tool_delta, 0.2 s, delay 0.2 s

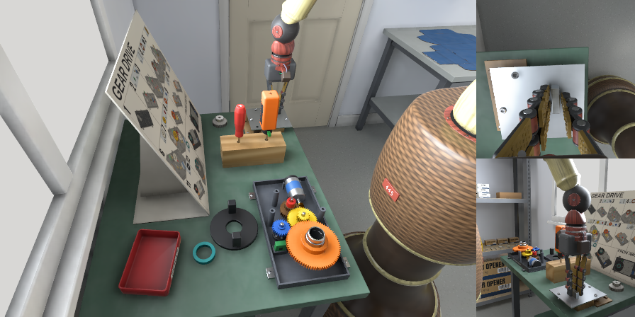R 141 571 866, 0 100 0, 99 0 15, 17. Base. Camera 617, 1 69 73, 100 -2 0

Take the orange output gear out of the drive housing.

R499501500500500500504
